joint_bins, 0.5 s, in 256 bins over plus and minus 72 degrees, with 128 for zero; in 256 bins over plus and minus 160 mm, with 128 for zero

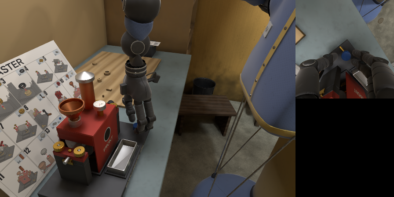R joints 110 3 -110 117 -64 10 70, 537 161 858, -1 1 -100, -68 74 2, 40, tips 0 -32 176, 15 32 178, -15 30 178. Torso joints 607. Camera 420 673 1293, 13 -83 -55, -98 -18 3

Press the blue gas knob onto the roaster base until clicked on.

129 128 130 129 127 130 128 74 128 129 128 128 126 128 128 129 128 128
